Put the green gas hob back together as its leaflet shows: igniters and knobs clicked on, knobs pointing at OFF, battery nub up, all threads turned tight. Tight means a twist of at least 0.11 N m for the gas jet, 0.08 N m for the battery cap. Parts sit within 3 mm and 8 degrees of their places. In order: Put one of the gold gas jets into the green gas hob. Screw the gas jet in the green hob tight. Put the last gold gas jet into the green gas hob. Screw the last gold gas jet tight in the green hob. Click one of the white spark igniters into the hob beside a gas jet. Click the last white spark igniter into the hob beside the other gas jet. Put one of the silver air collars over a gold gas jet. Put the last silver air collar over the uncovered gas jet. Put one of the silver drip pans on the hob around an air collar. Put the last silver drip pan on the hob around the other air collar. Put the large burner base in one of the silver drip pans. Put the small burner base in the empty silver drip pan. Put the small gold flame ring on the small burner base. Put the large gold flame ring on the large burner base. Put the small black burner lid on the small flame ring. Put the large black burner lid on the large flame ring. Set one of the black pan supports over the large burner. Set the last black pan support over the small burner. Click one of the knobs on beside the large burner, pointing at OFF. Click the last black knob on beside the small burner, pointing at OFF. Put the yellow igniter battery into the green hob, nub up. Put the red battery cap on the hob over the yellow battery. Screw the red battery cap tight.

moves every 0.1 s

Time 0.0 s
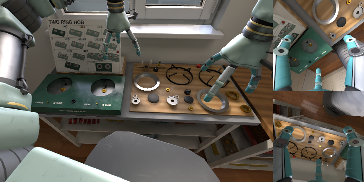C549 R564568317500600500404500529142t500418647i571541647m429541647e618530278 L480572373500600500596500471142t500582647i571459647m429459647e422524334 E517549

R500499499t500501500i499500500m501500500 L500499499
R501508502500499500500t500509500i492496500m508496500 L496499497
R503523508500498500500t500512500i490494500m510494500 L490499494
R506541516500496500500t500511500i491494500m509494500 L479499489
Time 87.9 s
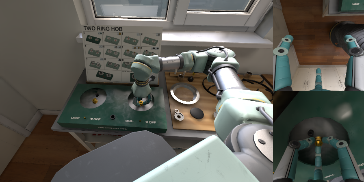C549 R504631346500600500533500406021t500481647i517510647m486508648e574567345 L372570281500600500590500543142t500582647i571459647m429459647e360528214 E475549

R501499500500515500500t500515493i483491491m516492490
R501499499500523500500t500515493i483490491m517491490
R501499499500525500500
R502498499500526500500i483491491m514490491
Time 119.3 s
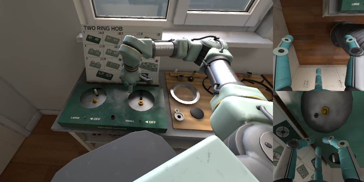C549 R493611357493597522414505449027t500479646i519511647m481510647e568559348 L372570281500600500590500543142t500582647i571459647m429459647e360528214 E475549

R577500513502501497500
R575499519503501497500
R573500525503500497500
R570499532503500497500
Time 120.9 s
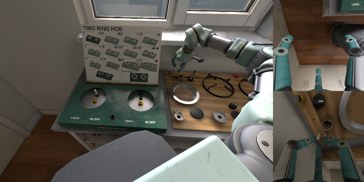C549 R564617405501595530415517451027t500479646i519511647m481510647e605558329 L372570282500600500590500543142t500582647i571459647m429459647e360528214 E475549

hold
hold
hold
hold
R499498499
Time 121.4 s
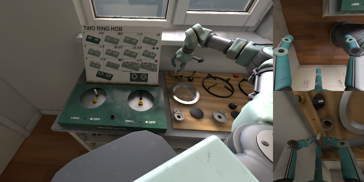C549 R564617405501595531415517451027t500479646i519511647m481510647e604558329 L372570282500600500590500543142t500582647i571459647m429459647e359528214 E475549

R498498499
hold
hold
hold
R500507505
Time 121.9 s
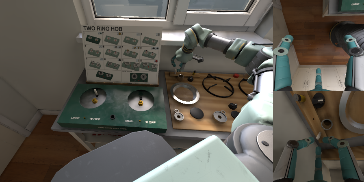C549 R564617405501595531415517451027t500479646i519511647m481510647e604558329 L372570282500600500590500543142t500582647i571459647m429459647e359528214 E475549

R499515510
R499520509500501499500
R500518504
R500514500
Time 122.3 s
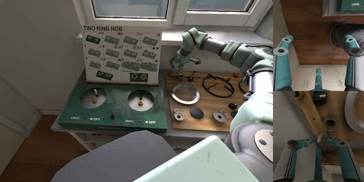C549 R563623408502595530414517451027t500479646i519511647m481510647e602561331 L372570282500600500590500543142t500582647i571459647m429459647e360528214 E475549

R501510499
R500505499
hold
hold
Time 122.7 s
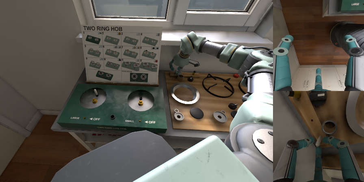C549 R563626408502595531414518452027t500479646i519511647m481510647e601562331 L372570281500600500590500543142t500582647i571459647m429459647e359528214 E475549

hold
Rt500504500i497498500m504498500
Ri496497500
Rt500504500i496497500m505498500
Rt500504500i496497500m505498500
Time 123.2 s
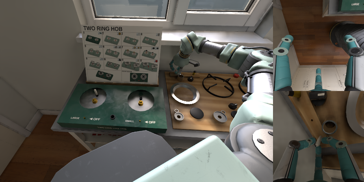C549 R563626408502595531414518452019t500482646i515509647m485509647e601562331 L372570282500600500590500543142t500582647i571459647m429459647e359528214 E475549

Rt500504500i495497500m505497500
Rt500504500i495498500m505497500
Rt500504500i495497500m505497500
Rt500501500i499500499m503498499
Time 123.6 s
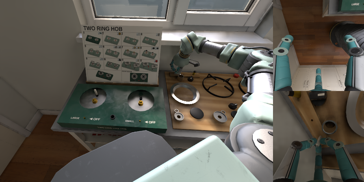C549 R563626408502595531414518452010t500486647i511506647m490506647e601562331 L372570282500600500590500543142t500582647i571459647m429459647e359528214 E475549

Rt500506496i491495494m509494494
Rt500514492i482490487m518490487
R500496499t500519489i476486483m523487483
R499483497t500518490i477487484m522487484
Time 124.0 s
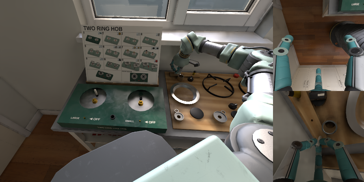C549 R563626408502595531414518452006t500488646i510505645m492505646e601562331 L372570282500600500590500543142t500582647i571459647m429459647e359528214 E475549

R496467493m521487484
R486458478499499500500i478487485
R474459461498497500500
R464470446497496500500
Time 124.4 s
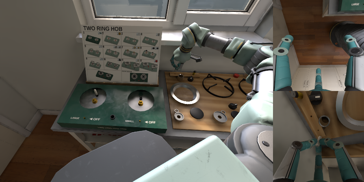C549 R559614401502595530415517450005t500488646i509505646m492505646e604557330 L372570281500600500590500543142t500582647i571459647m429459647e359528214 E475549

R459481440496496500500
R455491438495496500500
R452496439494496500500
R446499445494495500500e478497518
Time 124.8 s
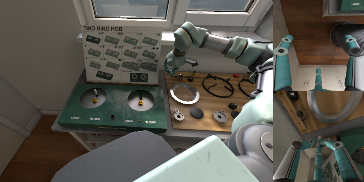C549 R544609380501597526418515445005t500488646i509505646m492505646e604556329 L372570282500600500590500543142t500582647i571459647m429459647e359528214 E475549

R441500451494495500500
R436501458495495500500
R434502462495496500500
R438506466496497501500
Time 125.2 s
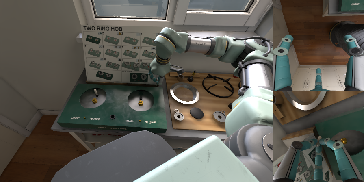C549 R522610364500598520421512440005t500488646i509505646m492505646e591556339 L372570282500600500590500543142t500582647i571459647m429459647e360528214 E475549

R446510470497498501500
R460516477
R473518485
R487513492500499500500
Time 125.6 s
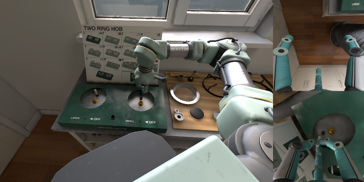C549 R506615355499598517422510438005t500488646i509505646m492505646e577560345 L372570281500600500590500543142t500582647i571459647m429459647e360528214 E475549

R496506496
hold
hold
Ri479487485m520486485
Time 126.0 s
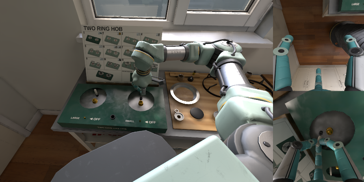C549 R504617355499598517422510438005t500488646i509505646m492505646e575561346 L372570281500600500590500543142t500582647i571459647m429459647e360528214 E475549

hold
hold
R501499500
R502499500
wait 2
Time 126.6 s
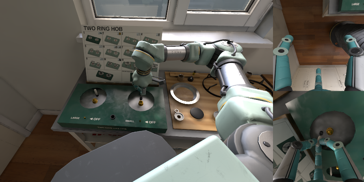C549 R505617355499598517422510438005t500488646i509505646m492505646e576561346 L372570281500600500590500543142t500582647i571459647m429459647e360528214 E475549

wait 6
R500507498503500501500
R499514497505500502500
R500517497
R500513498
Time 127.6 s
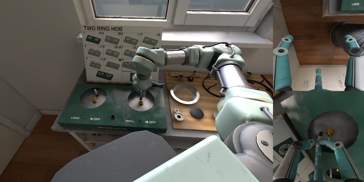C549 R504621354498598521422511438005t500488646i509505646m492505646e576564345 L372570281500600500590500543142t500582647i571459647m429459647e360528214 E475549

R501509499
R501506499
R501503499
hold
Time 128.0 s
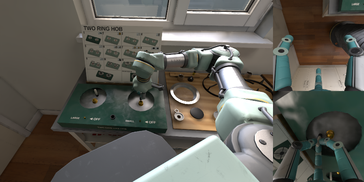C549 R504624354497598521422511438005t500488646i509505646m492505646e576565345 L372570281500600500590500543142t500582647i571459647m429459647e360528214 E475549

hold
hold
R501502500t500518489
R501504500
R501506499
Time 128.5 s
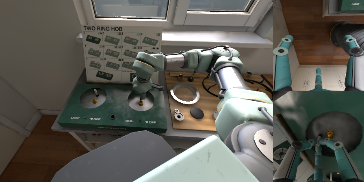C549 R504625354497598522422511438005t500488645i509505646m492505646e576566345 L372570282500600500590500543142t500582647i571459647m429459647e360528214 E475549

R501508499
R501509499
R501510500
hold
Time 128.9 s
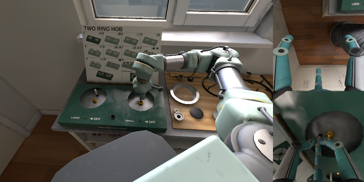C549 R504625355497597522422512438005t500488645i509504645m492504645e576566345 L372570282500600500590500543142t500582647i571459647m429459647e360528215 E475549

R502508499t500517491i478488485m522488484
R502505499
R502501499
R502497499
R501494499
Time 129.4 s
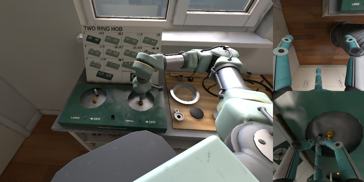C549 R504625355497598522422512438005t500487645i509505645m492504645e576566345 L372570282500600500590500543142t500582647i571459647m429459647e360528215 E475549

R501493499
hold
R501494499
R501494499i477487483
R501494499501500500500
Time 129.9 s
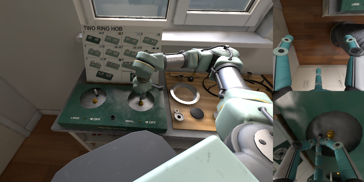C549 R504624354497598521422511438006t500488646i509505646m492505646e576566345 L372570281500600500590500543142t500582647i571459647m429459647e360528214 E475549

hold
hold
Rt500513493i482489488m517489488
R501493499t500504498i494496497m506496497
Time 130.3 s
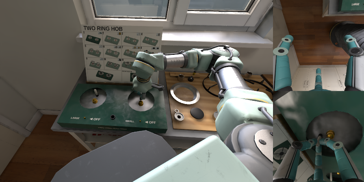C549 R504624354498598522422512438006t500488646i510506646m492505646e576565345 L372570281500600500590500543142t500582647i571459647m429459647e360528214 E475549

R501492499t500499500i501500500m499500500
R502490499t500498500i501501500m498501500
R507484501t500497500i502501499m497501499
R515478506499501500500t500496500i503502499m497502499
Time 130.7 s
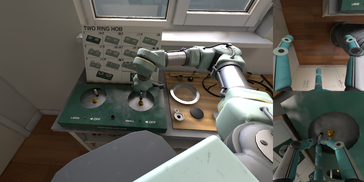C549 R505620355497597522422512438012t500485646i512507646m489507646e577564345 L372570281500600500590500543142t500582647i571459647m429459647e360528214 E475549

R533479517498502500500t500488500i511506499m488507500
R551485525496504500500t500484500i515509500m484509500
R563492532495506500500m487507501
R567496533494506501500
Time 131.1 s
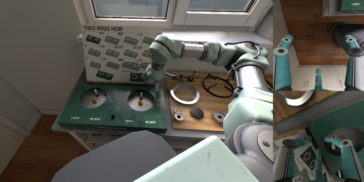C549 R523615364498598518419509442044t500469646i526515646m475515646e590559339 L372570281500600500590500543142t500582647i571459647m429459647e360528214 E475549

R567498534494507501500
R567499534493507500500m498501500
R566499534493508500500
R566501533494508499500
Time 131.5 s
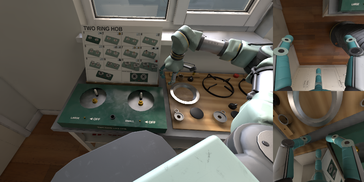C549 R546615377499600509414503449047t500468646i527516646m473516647e603558330 L372570282500600500590500543142t500582647i571459647m429459647e360528214 E475549

R565504533495507499500e512493491
R562508532495506499500e505495496
R550514532496505500500e497502502
R536519530497504500500e490508508
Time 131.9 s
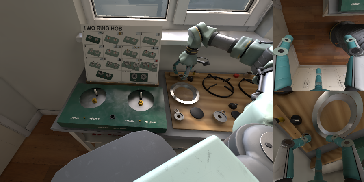C549 R567619388499600502411500455048t500468646i527516646m472516647e606556327 L372570282500600500590500543142t500582647i571459647m429459647e359528214 E475549

R519519529499502499500
R508514528
R501506519
hold
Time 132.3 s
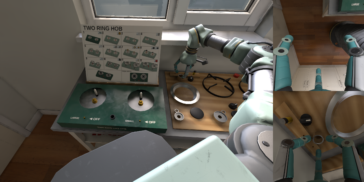C549 R570624397500600501410500456048t500468646i527516646m472516647e600559332 L372570282500600500590500543142t500582647i571459647m429459647e360528214 E475549

hold
hold
hold
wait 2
R499498499
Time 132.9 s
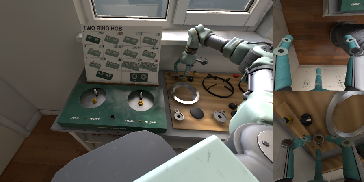C549 R570624397500600502410501456048t500468646i527516646m472516647e600559332 L372570282500600500590500543142t500582647i571459647m429459647e360528214 E475549

hold
hold
R499498499
hold
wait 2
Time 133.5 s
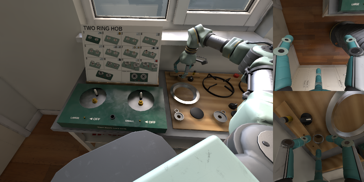C549 R570624398500600502410501456048t500468646i527516646m472516647e600559332 L372570282500600500590500543142t500582647i571459647m429459647e360528214 E475549

R500505499
R500512499
R500519498
R500520499
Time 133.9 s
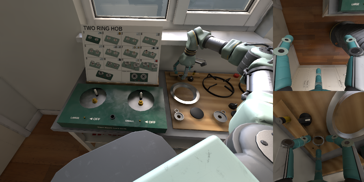C549 R570627398500600502410501456048t500468646i527516646m472516647e600560333 L372570282500600500590500543142t500582647i571459647m429459647e360528214 E475549

R500514499
hold
hold
hold
hold
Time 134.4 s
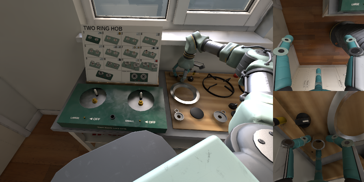C549 R570631398500600502410501456048t500468646i527516646m472516647e599562333 L372570281500600500590500543142t500582647i571459647m429459647e360528214 E475549

hold
hold
R501498498
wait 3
Rt500503500i497498500m504498500
Rt500504500m504497500
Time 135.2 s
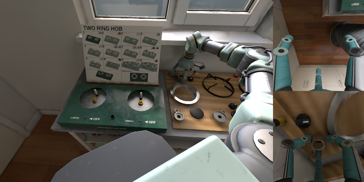C549 R570631397500600502410501456046t500469646i527516646m473516647e600562332 L372570281500600500590500543142t500582647i571459647m429459647e360528214 E475549

Ri497498500m504497500
Rt500504501i497498501m504497500
Rt500504501i497498501m504498500
Rt500504500i496497500m504498500
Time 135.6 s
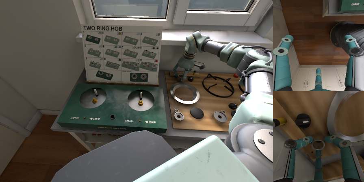C549 R570631397500600502410501456036t500474647i523514647m478513647e600562332 L372570281500600500590500543142t500582647i571459647m429459647e360528214 E475549

R500499499i495497500m505497500
Ri498499499m502499499
Rt500506498i493496497m507496497
Rt500510496i488493494m512493494
R500496499t500512495i485491493m514492493
R499481498
